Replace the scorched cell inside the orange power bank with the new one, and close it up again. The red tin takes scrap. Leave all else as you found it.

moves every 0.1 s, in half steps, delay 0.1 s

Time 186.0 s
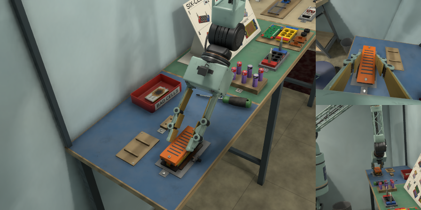C539 R503678427456567441420500560055e548504465

R501514502
R500512500
R500510500503502501500
R500508500
R502508499
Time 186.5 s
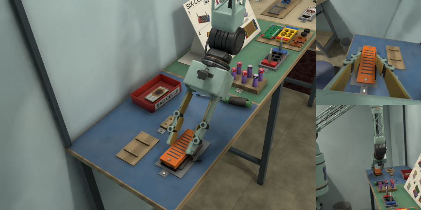C539 R503682427455568442421499561055e547507467

R500508500
R500508500
hold
hold
R500500500500500500500
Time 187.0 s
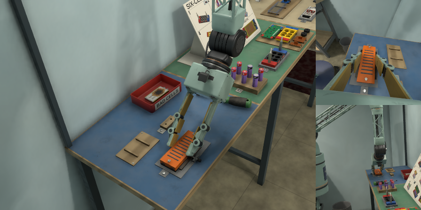C539 R503683427455568442421500561055e547508467

hold
R500500500500500500515
hold
hold
hold
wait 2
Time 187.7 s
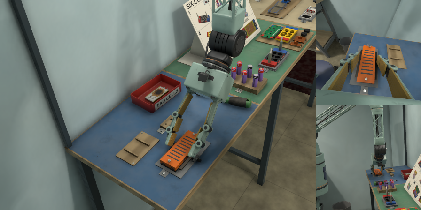C539 R503683427455568442421500561070e547508467

R500482500
R503462503498502501480
R520454520495512504500
R537458538491522510500
R547472547488528512500
R548488544486530513500
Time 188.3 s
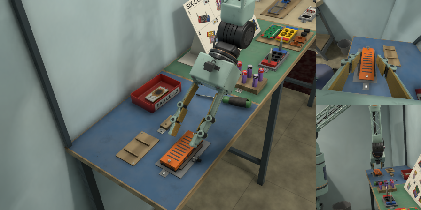C539 R508673432446564445428499570052e561502471

R541498539484532514500
R536500532483532516500
R535502530485532515500
R536504532487532515500
R542502536489532514500
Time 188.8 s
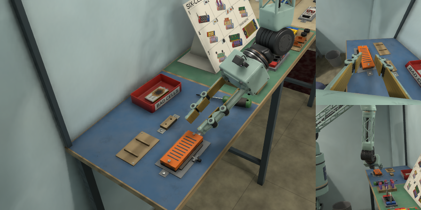C539 R519673442424549457452502588050e583515487

R544504540490534513500
R547504543490534513500
R549504542491534510500
R551504545493534510500
R552504545496536511500
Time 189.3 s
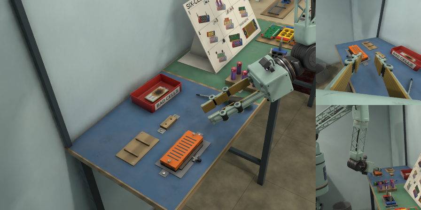C539 R531673453409537480481506598050e607529498

R554506548498536510500
R555506550500536509500
R556504552501538506500
R558504553502538505500
R558504553506536504500
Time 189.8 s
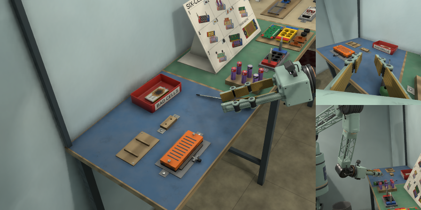C539 R546674467405530512514507599050e630542503

R558506553509536500500
R550504548508532499500
R539502538508524499500
R520502522504514500500
hold
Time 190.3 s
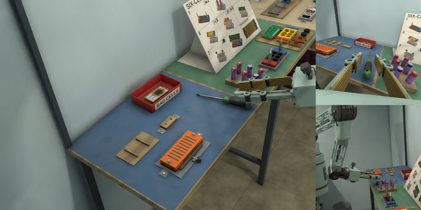C539 R559675479412528538540500592050e640549504

hold
hold
R494512501504500505500
R489524500507500510500
R487538501507502516500
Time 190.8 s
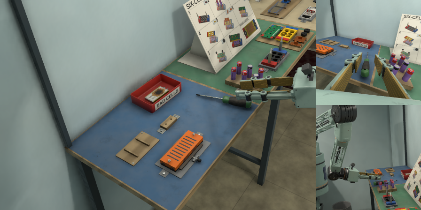C539 R559677479412525539541500591050e639556506

R490544498509502520500
R496544500508504518500
R499536498506502515500
R501520497504502509500
hold
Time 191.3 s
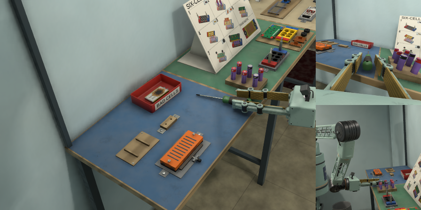C539 R557687479410509542542500591050e641582508

hold
R500500500499500498460
R500500500499500498460
R500500500500500500460
R500500500500500500461
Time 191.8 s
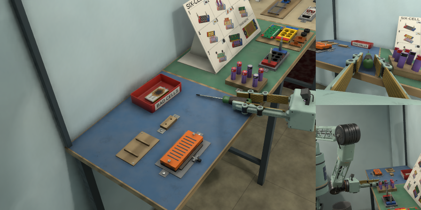C539 R557688479410509542542500591033e641582508

hold
hold
hold
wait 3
R499480503
R499460503501500497500
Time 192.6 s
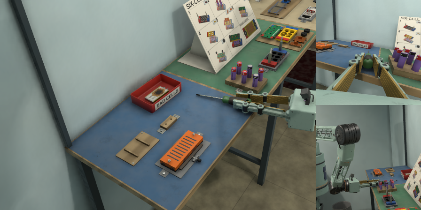C539 R557686479410509542542500591032e640580508

R492454508509498490500
R486460517516494482500
R478464525521492478500
R479464527524492474500
R477466528525492472500
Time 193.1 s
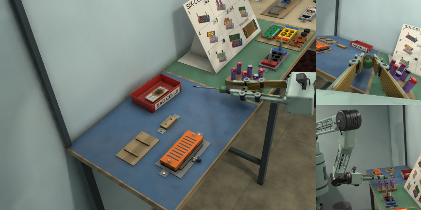C539 R553675484410518540536480591032e633556506

R475466527525490472500
R474464525525492472500
R473466523526492471500
R471466519526492471500
R471466517525490472500
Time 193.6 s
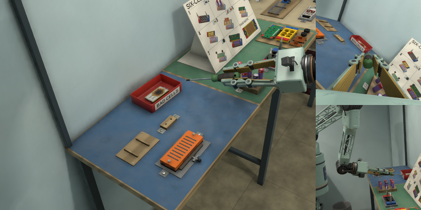C539 R546666491413533538519451585032e618528498

R469466514524490470500
R468466512524490470500
R466466508525490472500
R467466504523490472500
R467466499523488472500
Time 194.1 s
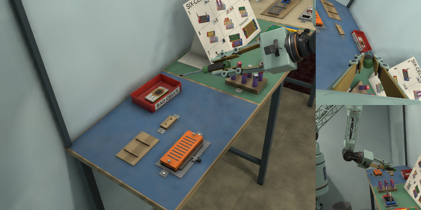C539 R537657493420546538494431572032e601502484

R467468495522488471500
R469470490521488469500
R469470485521486469500
R470470482521486469500
R470474482519486470500
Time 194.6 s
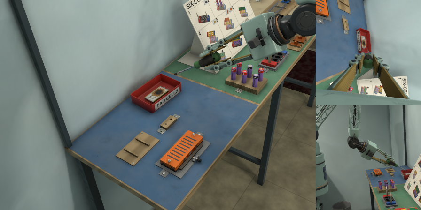C539 R529649490430560538465424554032e586481465

R469474479519486470500
R471474474519484470500
R471474465518484470500
R471474460515482469500
R471476454514480468500
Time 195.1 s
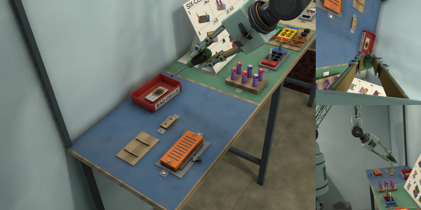C539 R521643482442571540437430533032e573465443

R470476448512480468500
R470476443510480469500
R470476443510478469500
R471476440509476470500
R471478440505476472500
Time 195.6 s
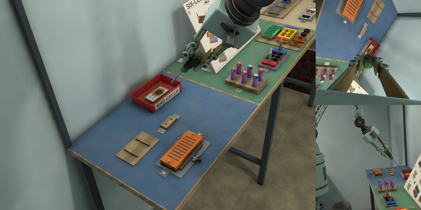C539 R514636467457582537414450511032e565451417

R474478446499480474500
R479480452494484476500
R485486461489488481500
R489486465486492484500
R494490461485494485500
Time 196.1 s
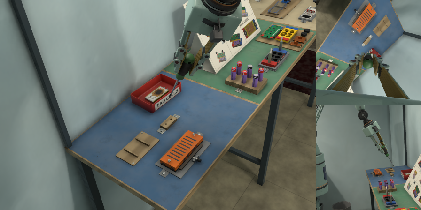C539 R509632454471591528405469501032e565444401

R499494452486492482500
R503498453485492480500
R506504454484494479500
R507508457484496479500
R509510465483496477500
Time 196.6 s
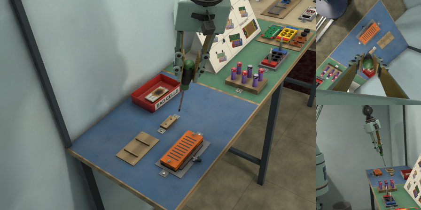C539 R510631442487598513401488498032e563443396

R513516475480496478500
R512520484479496483500
R508530494485498491500
R502536499
R501526502
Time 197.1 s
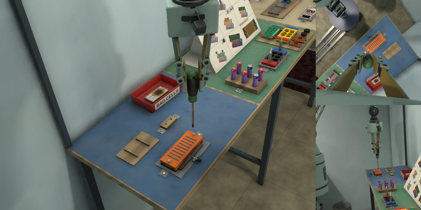C539 R512638438500600499400500496032e555449403

hold
R502498499
hold
R500502500
R501510502
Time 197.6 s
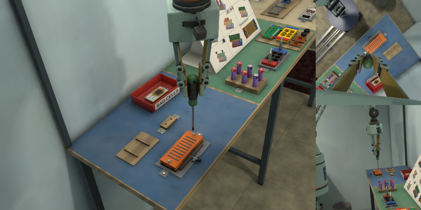C539 R512639438500600500400500496032e555450403

R502520504
R501524502
R502520499
R500512500
hold
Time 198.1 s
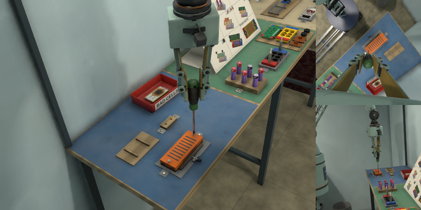C539 R513643439500600500400500497032e552452406

hold
R497504499502532499500
R497504499502566499500
R498504501500580500500
R501504502499582503500
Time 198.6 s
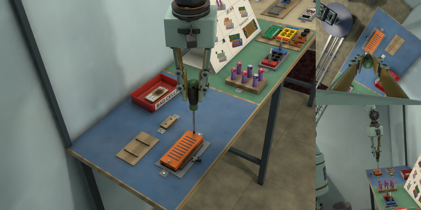C539 R512643439501600500406501535032e551452406

R500504500501582502500
R498504501500582500500
R497504499500582500500
R498504501500582500500
R499504498501580502500
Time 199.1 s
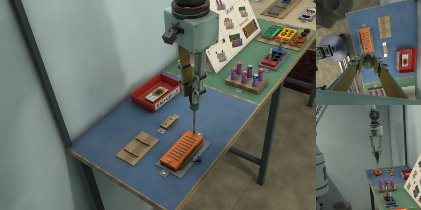C539 R512643439500600501457499591032e551452406

R498504501500580500500
R499504503498582501500
R499504503498582501500
R498504501500582500500
R500504500501582502500
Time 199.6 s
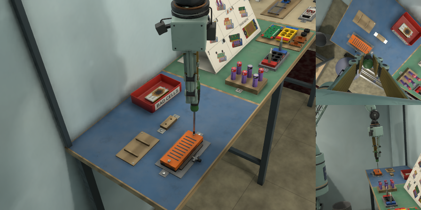C539 R512643439501600500532500595032e551453406

R500504500501580502500
R499504503498580501500
R499504503498582501500
R502502499501582502500
R502502499501582502500
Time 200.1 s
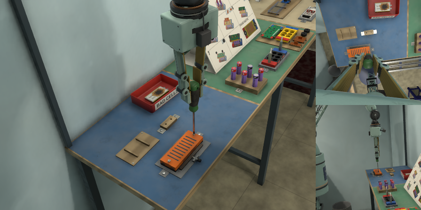C539 R512643439500600500589500546032e551453406

R498502501500582500500
R499502503498580501500
R503502503499580503500
R503502501501582502500
R500502500500582500500
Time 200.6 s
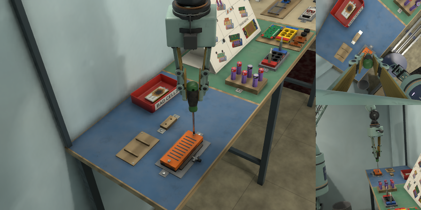C539 R512643440500600500596500471032e552453406

R500502500500580500500
R502502499501580502500
R500502500500580500500
R496502502499580498500
R500502500500580500500
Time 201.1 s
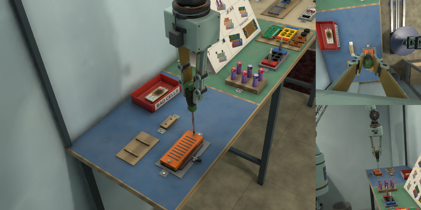C539 R512643440501600500549500413032e551453406

R502502499501580502500
R504502498501578502500
R500502500500554500500
hold
hold
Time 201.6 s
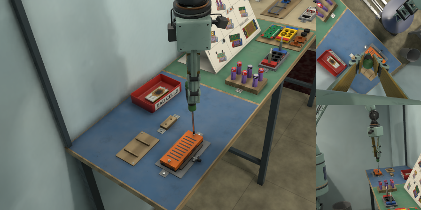C539 R513643440500600500497500400032e552453406

hold
hold
R502502499500500500500
R502500499
R498492501
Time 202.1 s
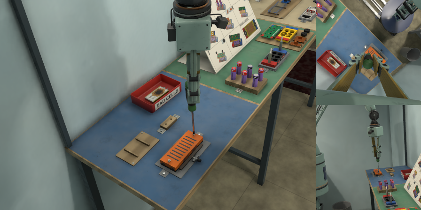C539 R513643439500600500497500400032e552452406

R498488501500490500500
R499490503500458500500
R498496501500430500500
R498500501500420500500
R498500501500422500500
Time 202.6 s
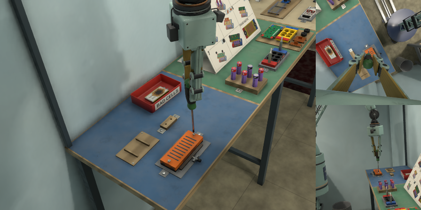C539 R512642440500600500540500408032e553452405

R498500501500422500500
R499498498500420500500
R499498498500420500500
R499500498500420500500
R499500498500420500500
